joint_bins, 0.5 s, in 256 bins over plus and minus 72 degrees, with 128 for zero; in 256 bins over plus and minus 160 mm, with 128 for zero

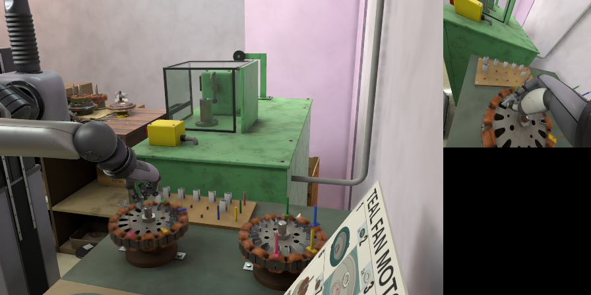R joints 140 82 34 100 132 61 147, 436 -271 104, -23 25 -94, 74 67 0, 0, tips 13 31 105, 14 50 106, 5 36 60, -8 34 53. Torso joints 706. Base. Camera 712 -982 449, -13 94 -31, 99 13 -3

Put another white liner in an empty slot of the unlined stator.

133 143 128 136 118 124 135 0 128 128 128 128 128 128 128 128 128 128 128 128 128 128 128 128
